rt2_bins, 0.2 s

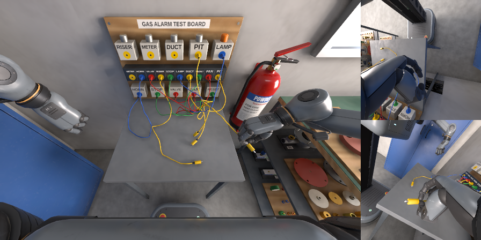R 360 -250 871, -8 16 -98, 1 99 16, 0, tips 16 38 107, 24 52 109, 6 44 70, -13 41 63. L 408 372 955, 62 30 -73, 44 63 64, 6, tips 18 -30 108, 25 -62 109, 6 -44 75, -13 -40 67. Base. Head 0 50. Camera 128 0 1282, 65 0 -76, 0 -100 0

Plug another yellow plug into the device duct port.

0 128 128 128 128 128 128 254 128 128 128 128 128 128 128 128 128 128 128 128 130 112 129 123 128 124 231 127 129 128 128 127 128 128 128 128 128 128 128 128 128 128 128 128
